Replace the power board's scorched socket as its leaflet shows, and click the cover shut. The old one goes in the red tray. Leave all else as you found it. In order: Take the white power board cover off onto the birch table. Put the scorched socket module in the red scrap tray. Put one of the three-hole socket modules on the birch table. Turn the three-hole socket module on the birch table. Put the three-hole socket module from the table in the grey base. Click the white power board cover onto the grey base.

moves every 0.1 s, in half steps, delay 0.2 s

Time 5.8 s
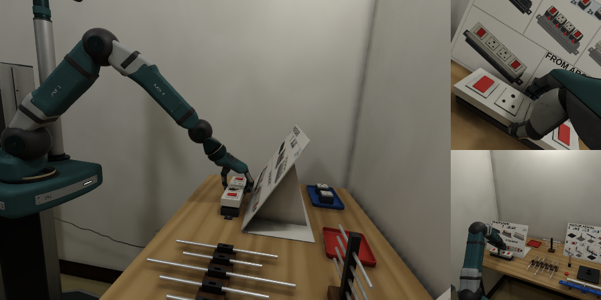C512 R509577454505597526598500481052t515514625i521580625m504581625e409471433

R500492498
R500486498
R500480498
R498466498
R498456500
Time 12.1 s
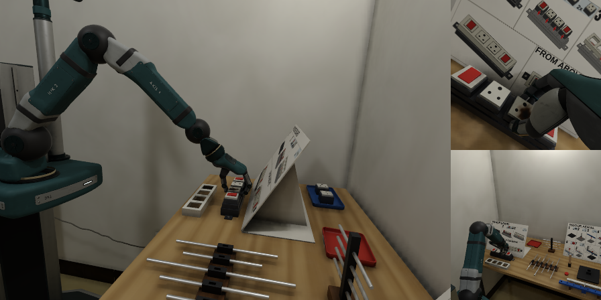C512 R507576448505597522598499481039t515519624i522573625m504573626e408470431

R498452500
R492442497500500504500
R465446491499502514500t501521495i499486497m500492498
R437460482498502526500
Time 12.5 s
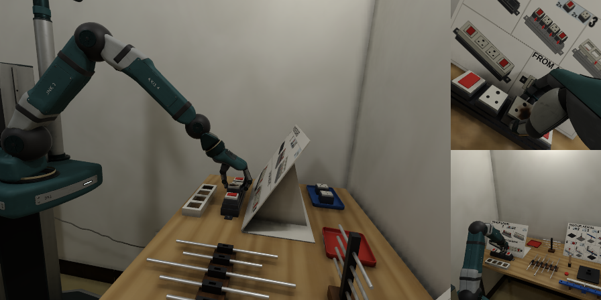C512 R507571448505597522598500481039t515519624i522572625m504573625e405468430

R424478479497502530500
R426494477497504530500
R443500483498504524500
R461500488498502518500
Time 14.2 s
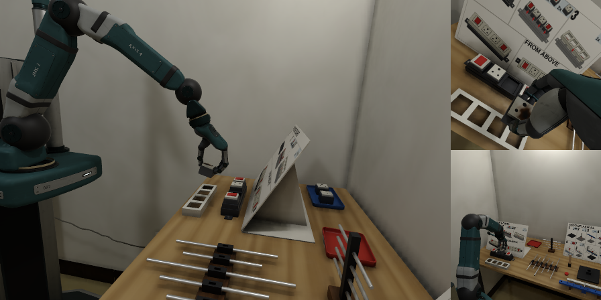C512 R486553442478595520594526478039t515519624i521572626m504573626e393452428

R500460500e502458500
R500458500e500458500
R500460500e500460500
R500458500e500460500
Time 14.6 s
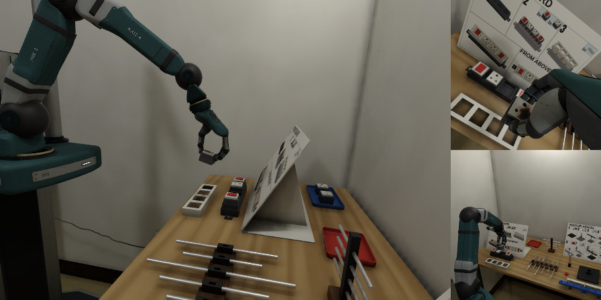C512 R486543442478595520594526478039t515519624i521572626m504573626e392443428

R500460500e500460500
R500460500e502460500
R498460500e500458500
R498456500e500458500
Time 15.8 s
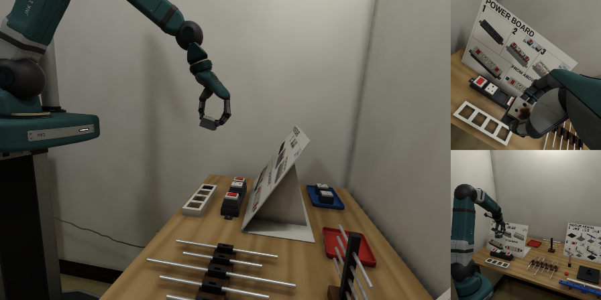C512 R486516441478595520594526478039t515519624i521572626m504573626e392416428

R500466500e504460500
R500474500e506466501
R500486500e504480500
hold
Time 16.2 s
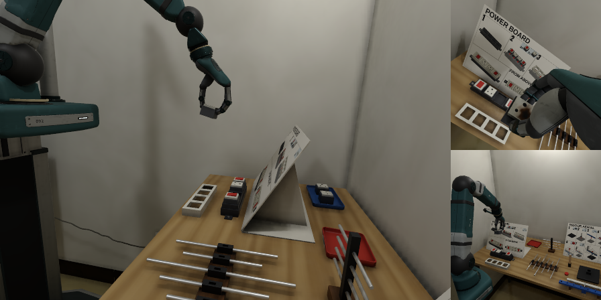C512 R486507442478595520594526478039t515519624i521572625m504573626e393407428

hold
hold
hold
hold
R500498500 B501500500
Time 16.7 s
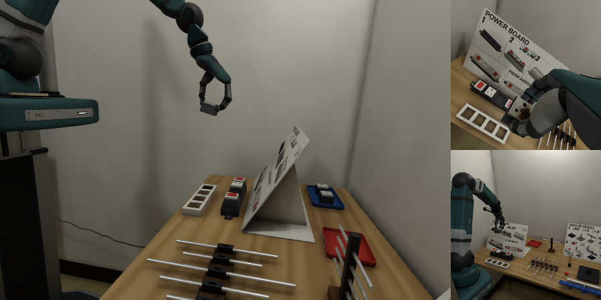C512 R486506442478595520594526478039t515519624i521572625m504573626e393404428

B507500500
B517500500
B527500500
B536500499
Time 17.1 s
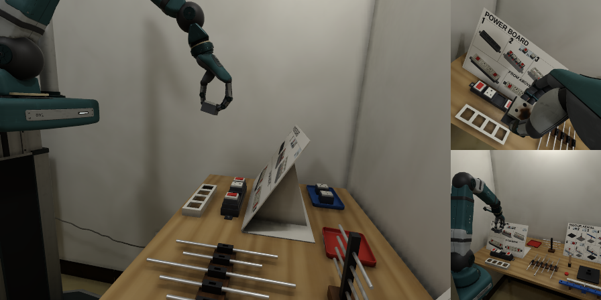C512 R487505441479596520594526478039t515519624i521572625m504573626e394404428

B545500499
B552500499
B558500499
B563500499
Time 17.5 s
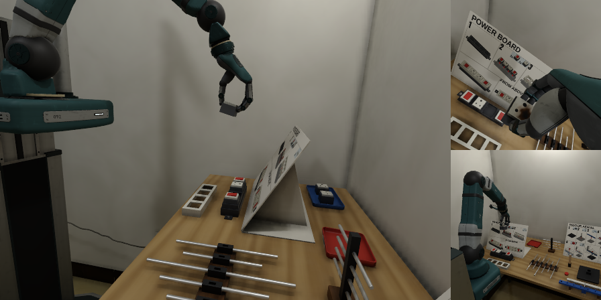C512 R504506436479596520594526478039t515519624i521572625m504573626e408404423

B567500499
Rt500520496i500487497 B569500499
B570500499
B569500499
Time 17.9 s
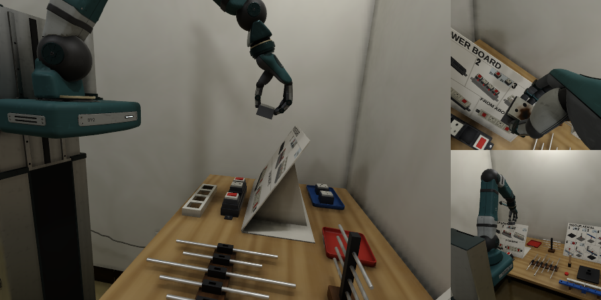C512 R530506427479595521594526477039t515519624i521572625m504573626e434404415

B566500499
B562500499
B557500499
B550500500
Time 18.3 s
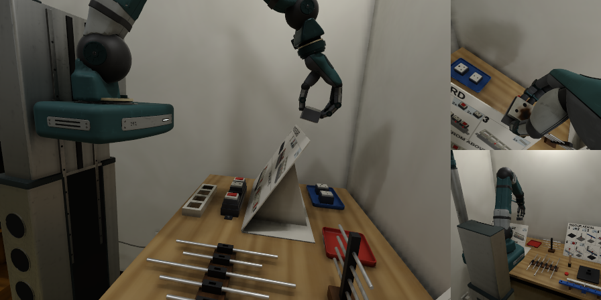C512 R558506418478595521594526477039t514519624i521572625m504573626e462404406

B542500500
B534500500
B524500499
B514500500
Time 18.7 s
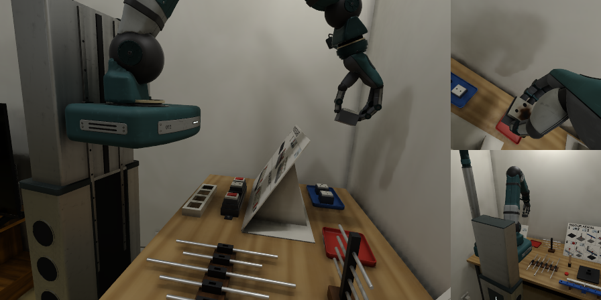C512 R578506411478595521594526477039t514519624i521572625m504573626e483404399

hold
hold
hold
hold
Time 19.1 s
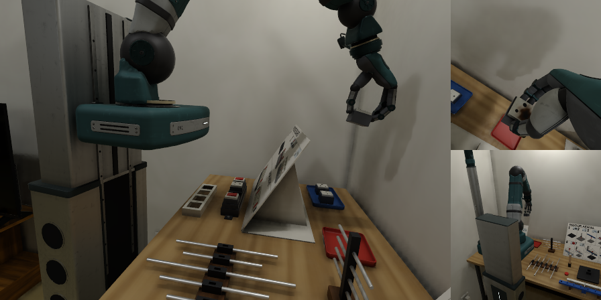C512 R583506410478595521594526477039t514519624i521572625m504573626e489404397

hold
hold
Rt502520496
R500494500
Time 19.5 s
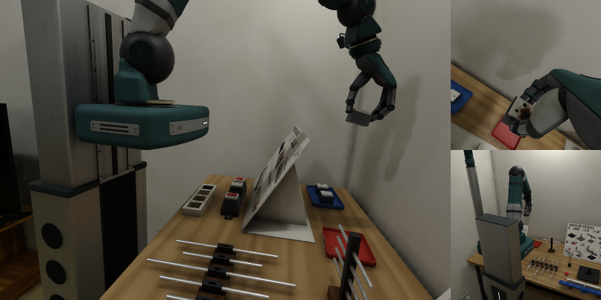C512 R583506410479595521594526477039t514519624i521572625m504573626e489404397

R500482500e500482500
R500466500e500464500
R500452500e500456500
R500448500e496456500
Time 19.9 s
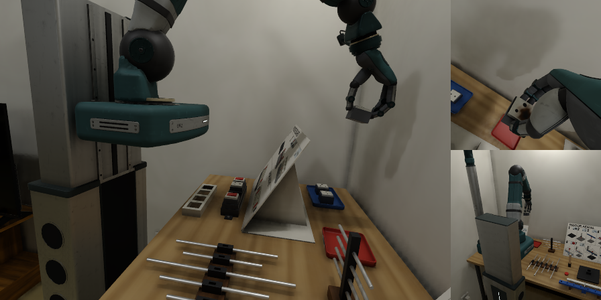C512 R582503410479595521594526477039t514519624i521572625m504573626e489403397

R500450500e496456500
R500456500e500458500
R500460498e500458500
R500460498e500458500
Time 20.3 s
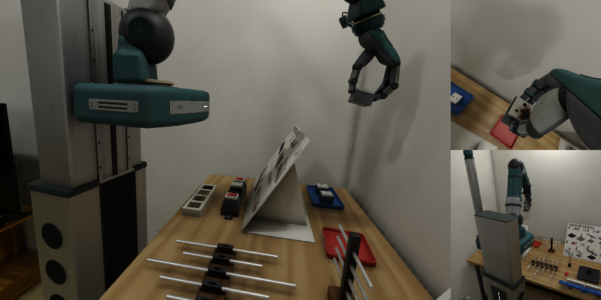C512 R582492410479595521594526477039t514519624i521572625m504573626e488393397

R500458500e500458500
R500462500e502458500
R500472500e506460501
R500486500
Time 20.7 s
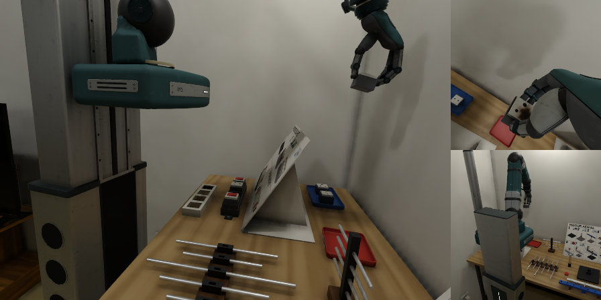C512 R583483410479595521594526477039t514519624i521572625m504573626e489384397

hold
hold
hold
hold
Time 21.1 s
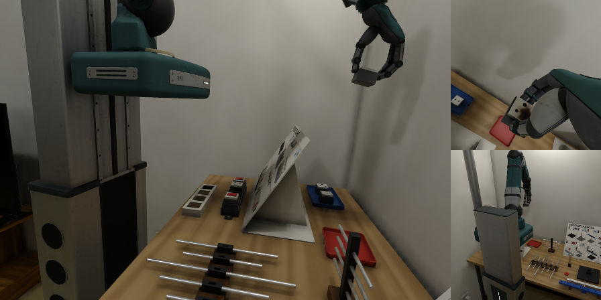C512 R583481410478595521594526477039t514519624i521572625m504573626e489379397

Rt503520496
B502500510
B505500527
R500500502 B508500544
B509500552
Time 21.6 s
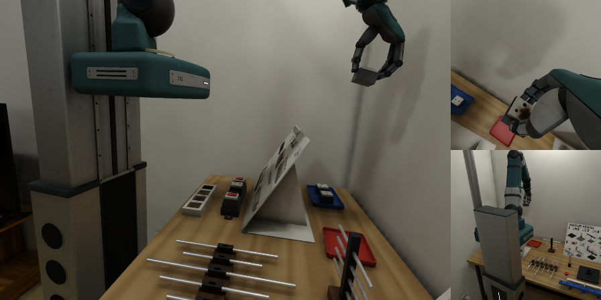C512 R583481411478595520594526478039t515519624i521572625m504573626e490379397

R500500502 B509500552
B508500542
B504500524
R500498498
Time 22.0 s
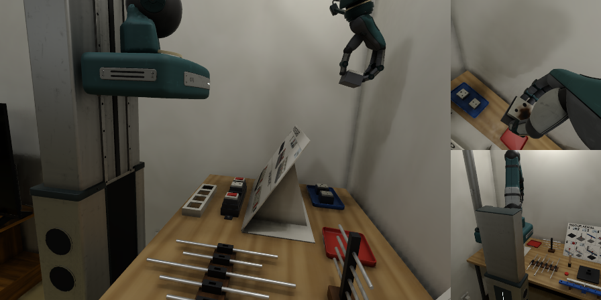C512 R583481431476595517596526491039t516519624i521572625m504573626e493379404

R498498496
hold
hold
hold
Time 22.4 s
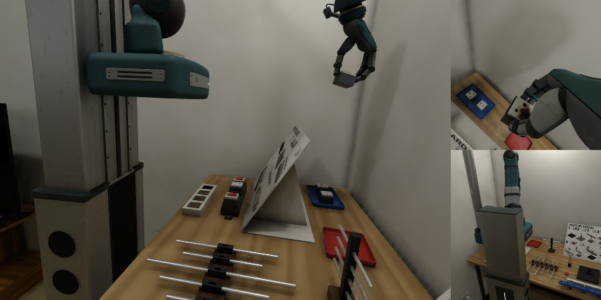C512 R582481436475595516596526495039t516519624i521572625m504573626e493379406

hold
R498502498
R499518490500502500500
R498536480500504500500
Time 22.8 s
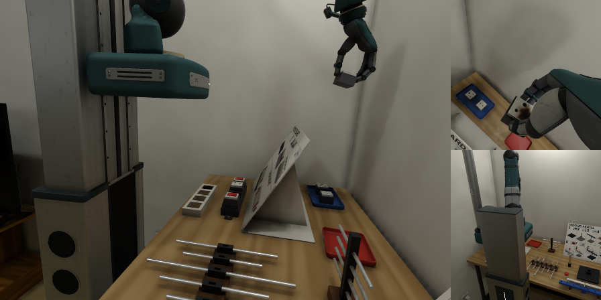C512 R582481436475595516596526495039t516519624i521572625m504573626e493379406

R495560465500508500500t501521495
R492578455500510500500
R493588449500510500500
R493588449500510500500
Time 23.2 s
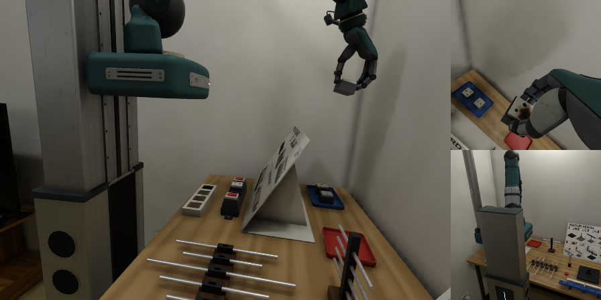C512 R582488432475595517596526492039t516519624i521572625m504573626e496380405

R493590447500510500500
R491590447500512500500
R491588447500512500500
R493588447500510498500
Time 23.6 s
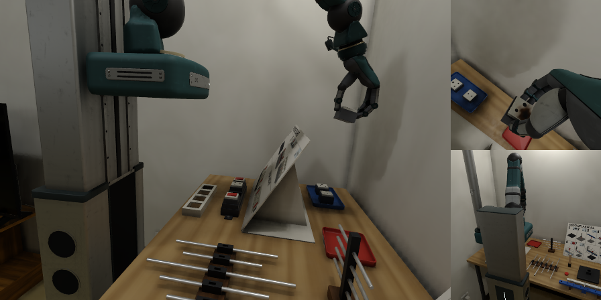C512 R580508422476595519595527485039t515519624i521572625m504573626e505386404

R491590445500510498500
R491590447500512500500
R493588447500512500500
R493588445500512500500
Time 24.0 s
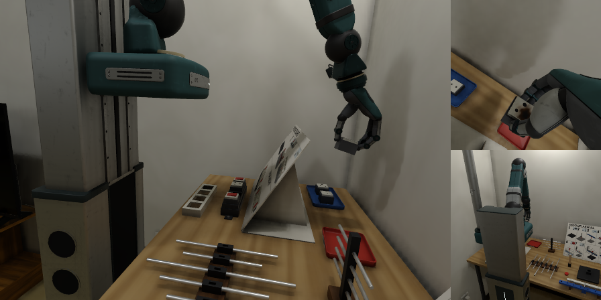C512 R579527411478595521594526477039t515519624i521572625m504573626e517394400

R491590447500512498500
R491590447500512498500
R493588449500510500500
R492588455500510500500
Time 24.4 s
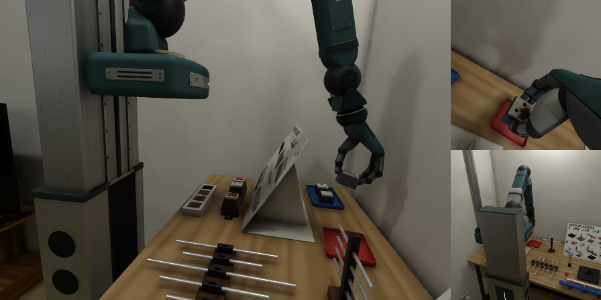C512 R577547400480595523591527468039t515519624i521572625m504573626e528407395

R495582467
R496570480500504498500
R499552490
R498536496
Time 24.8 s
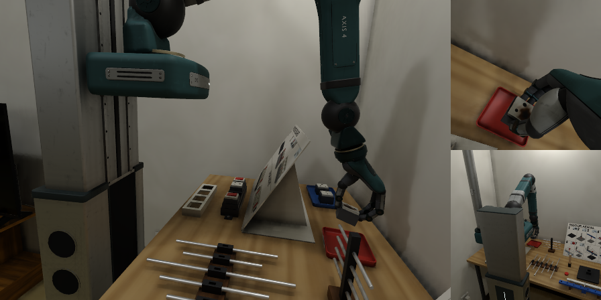C512 R576566392481595524589527462039t515519624i521572625m504573626e536423389

R498518498
R498504498500500500500
hold
hold
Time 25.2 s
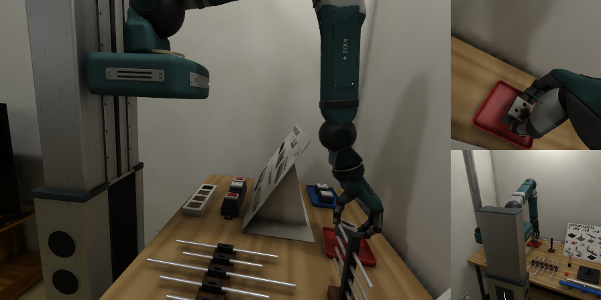C512 R575574391482595524588526461039t515519624i521572625m504573626e539431388

R506514501t500517496i500488497m500494498
R512528501t500513498i500491498m500495499
R508530501t500510498i500493498m500496499
R500524500t500509499i500495499m500497500
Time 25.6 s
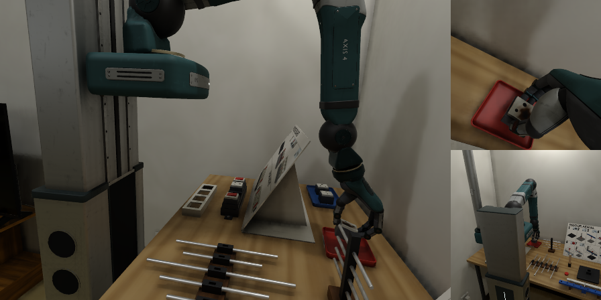C512 R576575391482595524588526461039t515519624i521572625m504573626e539432388

R492518499t500507499m500498500
R492514499t500505500i500497500
R494510499t500502500i500499500m500499500
Rt501500500i500501500m500501500
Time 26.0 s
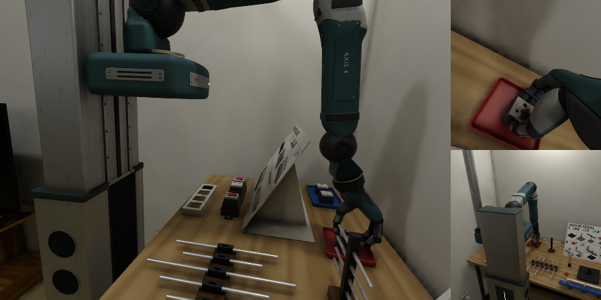C512 R576580391482595524588526461040t514517624i522572625m504573626e541437388

Rt500498500i500504500m500503500
Rt500496500i500506500m500505500
Rt500495499i500508500m500508499
R500500500t500497500m500506499
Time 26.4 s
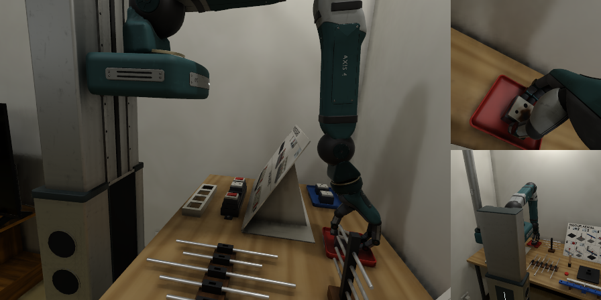C512 R576582391482595524588526461044t515515625i522574625m504574626e541438388

Rt501500500
Ri499501500
hold
hold
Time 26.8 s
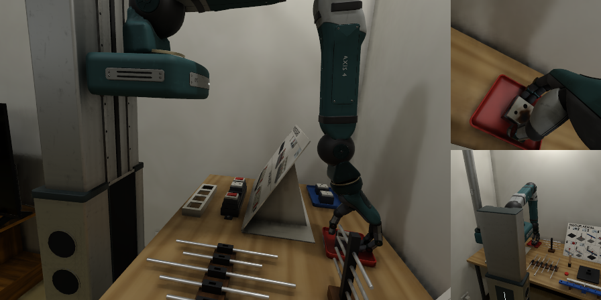C512 R576582391482595524588526461055t515512624i521581625m504582625e541438388

R500478500
R500454502
R503430512500498500500
R505422529502496500500t500497500i500503500m500503500
R512444561504494498500
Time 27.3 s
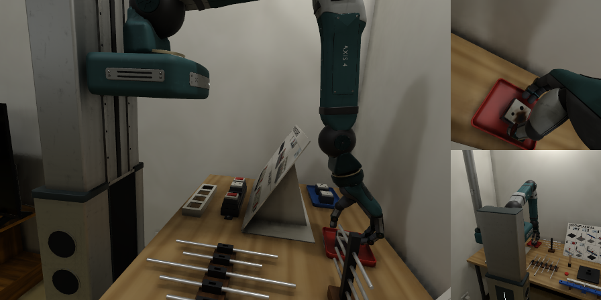C512 R576575391482595524588526461055t515512624i521582625m504582625e540434388

R520476590506492497500m500502500
R522496605506490497500
R524500607506490499500
R522498607508492499500
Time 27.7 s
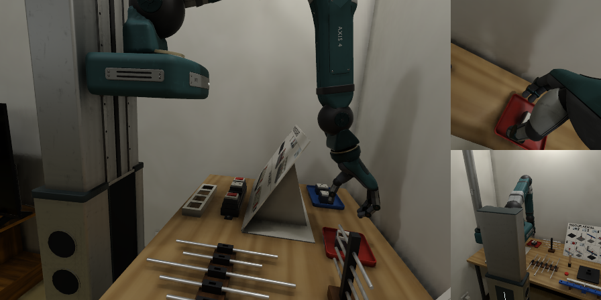C512 R579565405483595526591526467060t515510624i521584625m504584625e537424396

R520498608508492497500
R520500608508492497500
R522500607508494497500
R524500607508496499500
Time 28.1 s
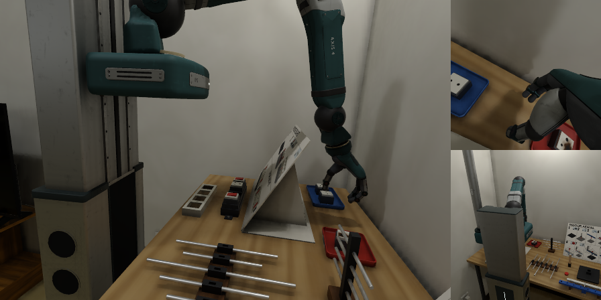C512 R584565428482594529593526474060t515509624i521584625m504584625e537426410

R522500607508496499500
R522498607508496499500
R520498606508496499500
R520500604508496499500
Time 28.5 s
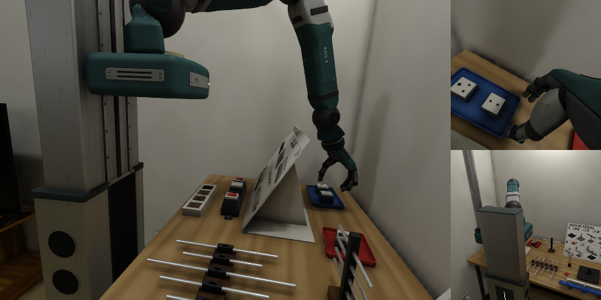C512 R589565451482592534594526479060t515509624i521584625m504584625e535430422

R520500602508498499500
R520506590508500499500
R515512574506500499500
R508520545504500498500
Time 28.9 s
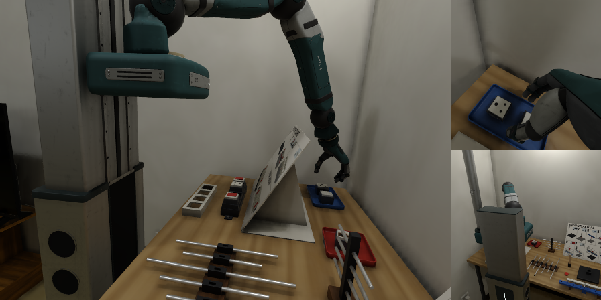C512 R593565473481590539595527483060t515509624i521584625m504584625e533436432

R502524518
R500518504
hold
R500500500
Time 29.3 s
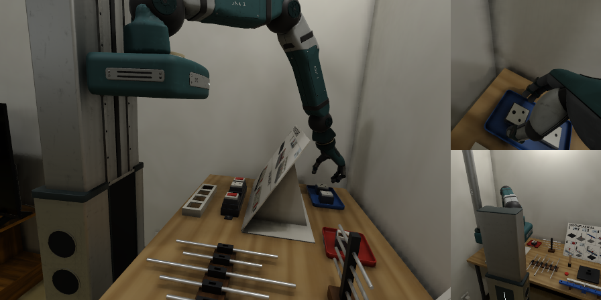C512 R595570481481589541595528483060t515509624i521584625m504584625e532443437

R500500500500500500500
hold
R500502498
R500514498
R502528498
R502538500
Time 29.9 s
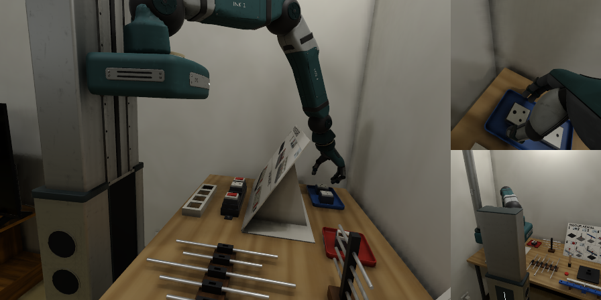C512 R595570481481589541595527483060t515509624i521584625m504584625e532444437

R500538500
R498534498
R500526498
R502514498
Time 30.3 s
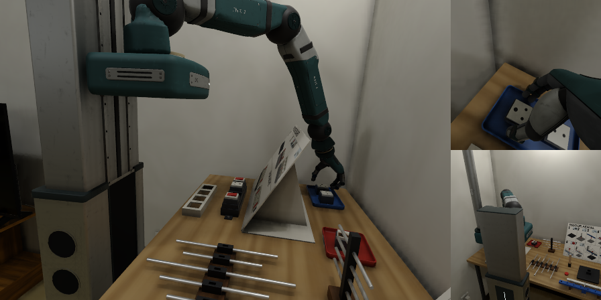C512 R595577481481589541595528483060t515509624i521584625m504584625e533451437

R500506498
hold
Rt500506500i500494500m500494500
Rt500512500i500488500m500488500
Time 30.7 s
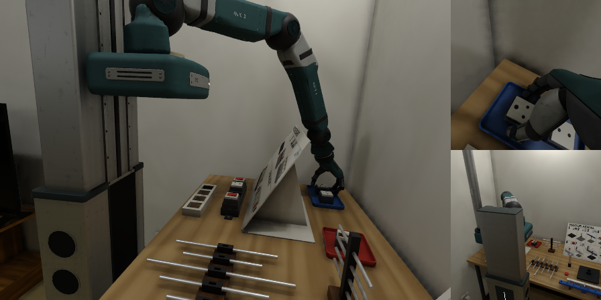C512 R595581481481589541595527483060t515509624i521584625m504584625e533454437

Rt500512500i500488500m500488500
Rt500504500i500498500m500499500
Rt500506499i500498500m500500499
Rt500510498i500496499m500499499
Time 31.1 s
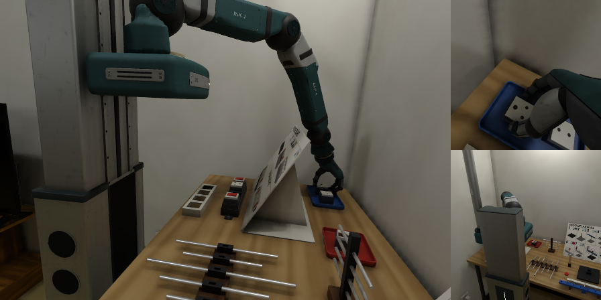C512 R595581481481589541595527483041t515518625i521574625m504575625e533455437

Rt500508498m500497499
Rt501509499i500493499m500494500
Rm500494499
Rt501509499m500495499
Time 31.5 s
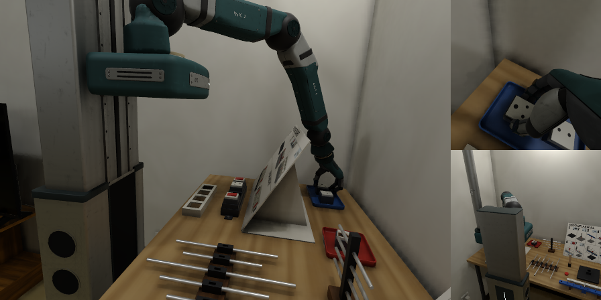C512 R595581481481589541595527483040t515521624i521574625m504576625e533455437

hold
R500496500
R500478500
R500454500
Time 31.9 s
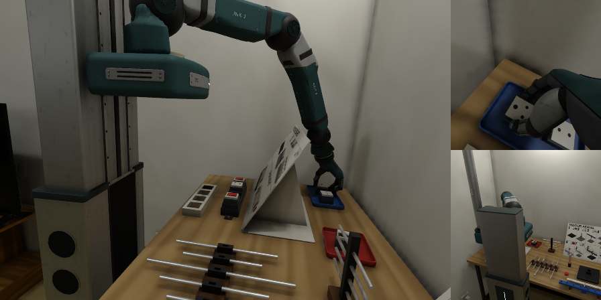C512 R595581481481589541595527483039t515520624i521573625m504574625e533455437

R496426502
R494406503
R491396507500498500500
R487394511
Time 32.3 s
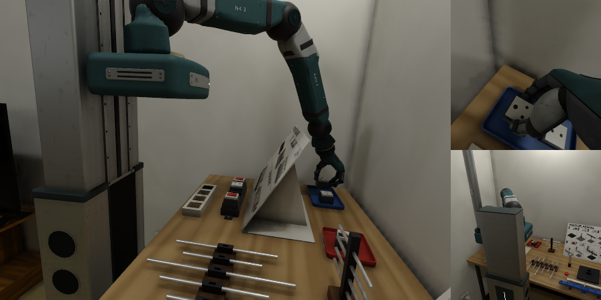C512 R595572481482589541595527483039t515520624i521573625m504574625e533446437

R485394515500496502500
R483394514
R483394514500496502500
R483394514500496502500
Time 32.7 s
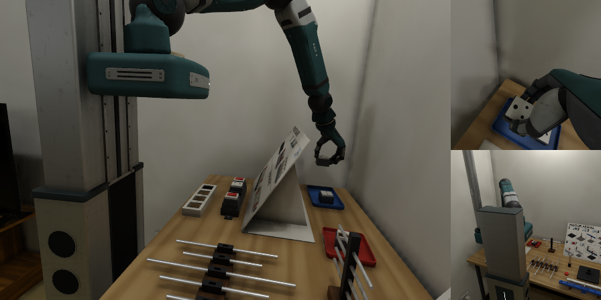C512 R593550483481589541595527485039t515520624i521573625m504574625e528426436

R483394514500496502500
R485396515500496500500
R485406513500496500500
R487420511498496502500
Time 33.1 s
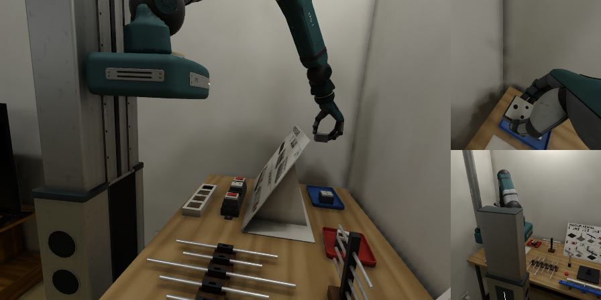C512 R589527485480589541595527487039t515520624i521573625m504574625e519409433

R491442509
R495460508500498500500
R497480506
hold
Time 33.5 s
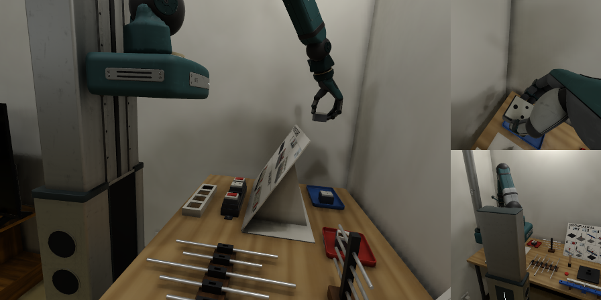C512 R587510487479589540595528489039t515520624i521573625m504574625e512399430

hold
hold
B499500495
B497500481
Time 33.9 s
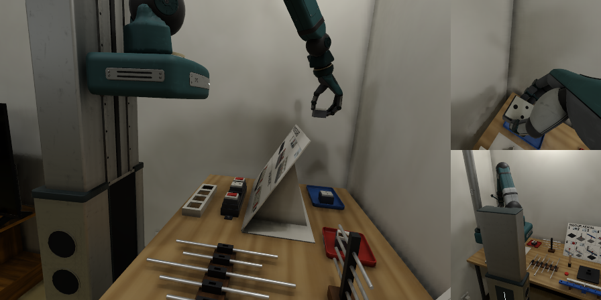C512 R586507488479589540596527489039t515520624i521573625m504574625e511398430

R500500498 B494500463
R500500496 B491500449
R500498496 B490500444
R498498498 B492500449
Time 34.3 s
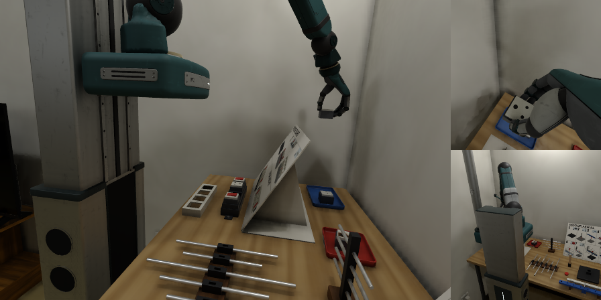C512 R591508477482589541595527483039t515520624i521573625m504574625e511398426

B494500464
B497500484
R500500504 B494500498
B486500502
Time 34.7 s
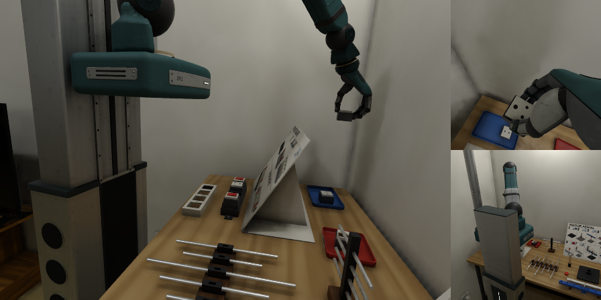C512 R597507458487589544591527470039t515520624i521573625m504574625e511398417

B476500501
B466500499
B457500499
B450500499
